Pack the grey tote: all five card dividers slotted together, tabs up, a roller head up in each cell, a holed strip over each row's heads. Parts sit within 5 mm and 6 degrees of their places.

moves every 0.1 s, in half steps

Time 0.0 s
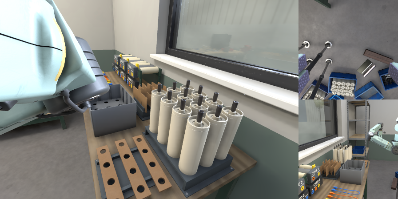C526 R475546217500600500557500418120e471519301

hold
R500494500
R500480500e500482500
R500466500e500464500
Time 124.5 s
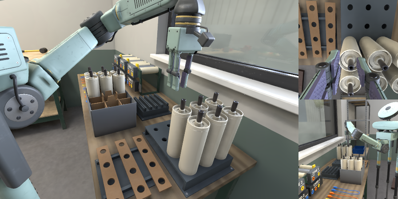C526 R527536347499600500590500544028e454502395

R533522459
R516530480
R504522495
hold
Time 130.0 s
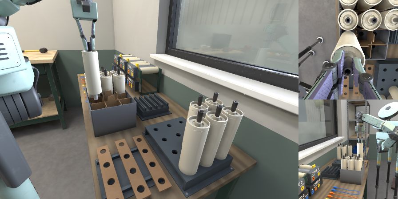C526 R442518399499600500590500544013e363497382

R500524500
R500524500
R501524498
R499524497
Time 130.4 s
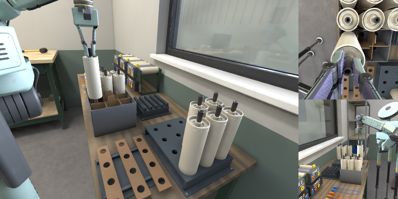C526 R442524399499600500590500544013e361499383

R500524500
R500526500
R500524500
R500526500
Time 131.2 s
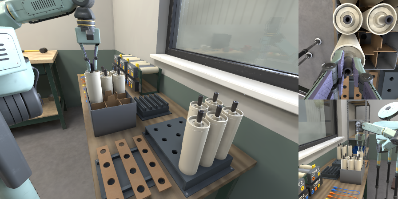C526 R442540399499600500590500544013e357507384

R500560500
R500546500500500500515
R500522500
R501506498
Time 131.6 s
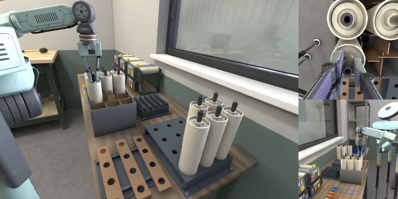C526 R442550399499600501590500544016e355511386

hold
R500500500
hold
hold
hold
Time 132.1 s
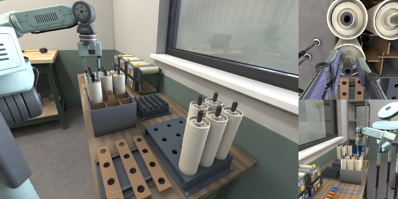C526 R442550399499600500590500544028e355511386

R500478500
R501454498
R508434497e517462494
R518428492e527454495
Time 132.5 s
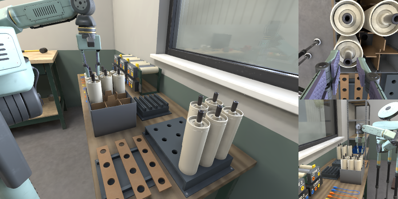C526 R442542399500600500590500544028e357507385

R541444481e543452506
R567468470e559458520
R587488463e575478546
R596498455e592498563
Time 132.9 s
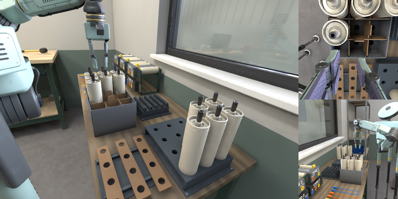C526 R455534393499600501590501544028e369499389

R601502455e601504562
R601502455e609506556
R598502456e607498541
R598502456e611504534
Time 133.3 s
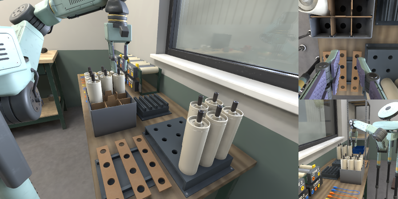C526 R474534384499600500590501544028e393499401

R599502454e613502524
R601504455e618512521
R601502455e613504507
R600502457499500497500e613510500
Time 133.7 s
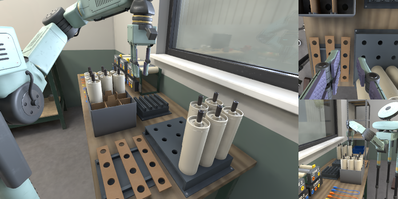C526 R495534374499600500590501544028e418500404

R601502455e614514492
R598504456e606506480
R600502457
R600500457
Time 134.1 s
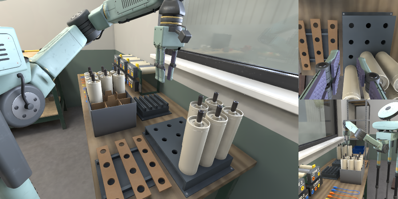C526 R520535363499600500590501544028e442501400

R600502457
R600504457
R590506461
R572510469
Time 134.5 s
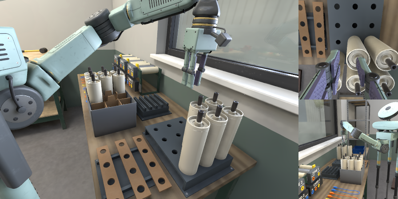C526 R540535353499600500590501544028e462501389

R545522483
R522530493
R508524501
hold
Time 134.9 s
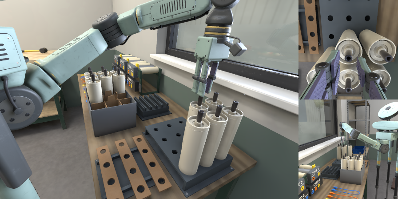C526 R546540351499600500590501544028e467503386

hold
hold
R499520502
R497538501
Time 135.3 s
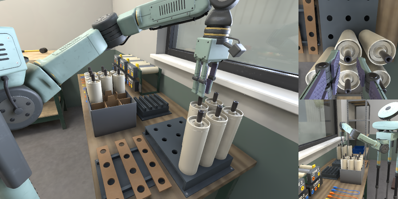C526 R546542351500600500590500544028e467504387

R498546499
R500540500
R500524500
hold
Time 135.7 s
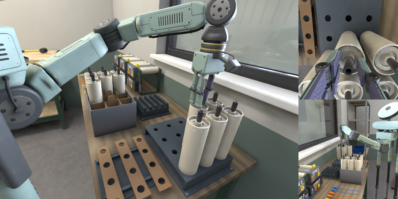C526 R546550351500600500590500544028e467507390

hold
R502498501500500500472
hold
R500500500
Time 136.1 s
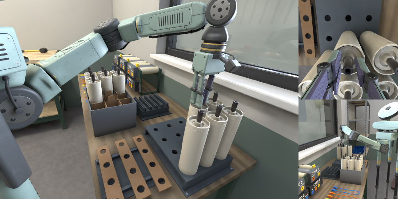C526 R546550351500600500590500544022e467507389

hold
hold
hold
hold
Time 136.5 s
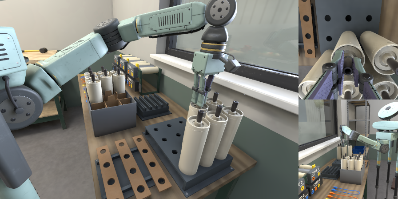C526 R546550351500600500590500544013e467507389

hold
hold
hold
R500478500
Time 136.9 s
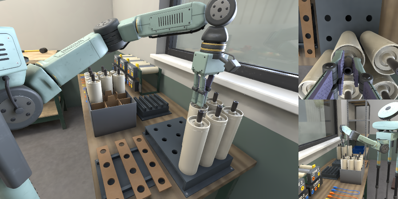C526 R546550351500600500590500544013e467507390

R499452502
R497420501
R490402505
R468406516501500498500
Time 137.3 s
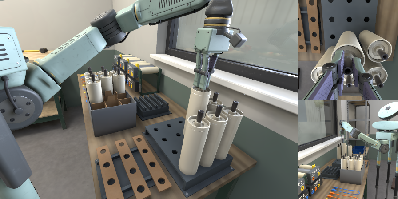C526 R545532352500600500590500544013e466501386

R445422532
R426444547
R415460553
R409466553500500500500
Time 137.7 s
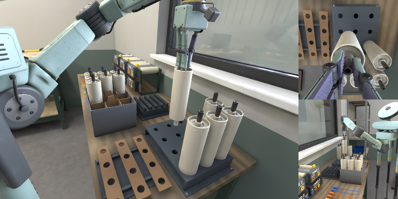C526 R528521362501600500590499544013e453495391

R407466554
R408466555500500500500
R411468554
R408466555
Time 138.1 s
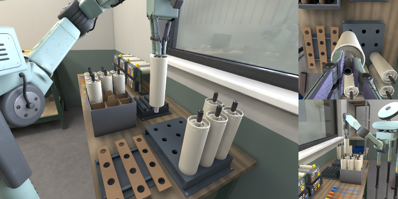C526 R509514374502600500590498544013e434494398

R408466555e411496513
R408470557500500500500e399486502
R405476558e394482492
R405484558e395488488
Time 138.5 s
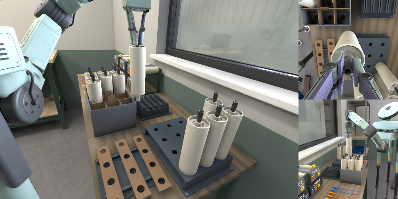C526 R489509386502600500590498544013e413492400

R406492556e399494483
R403496557e399498479
R403498557e403500474
R408498555502500501500e413500469
